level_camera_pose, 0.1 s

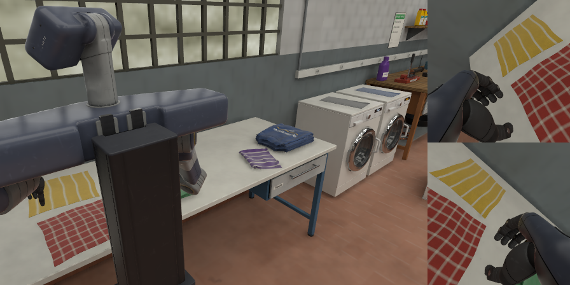R -416 594 1038, -2 100 2, -63 -2 77, 44, tips 15 17 124, 21 77 125, 4 77 125, -12 77 122, -28 79 109. L -617 595 873, -1 100 2, 63 3 -77, 45, tips 15 -17 124, 21 -77 126, 4 -76 125, -12 -77 122, -28 -79 109. Base. Camera 1611, 0 40 92, 100 0 0
R396649510498600502437498577044t500500500i500500500m500500500r500500500l500500500 L346649468499600502563503423045t500500500i500500500m500500500r500500500l500500500 B500500500

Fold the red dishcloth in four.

R396649510498600502437498577045m500501500 Li500499500r500499500l500499500 B499509500
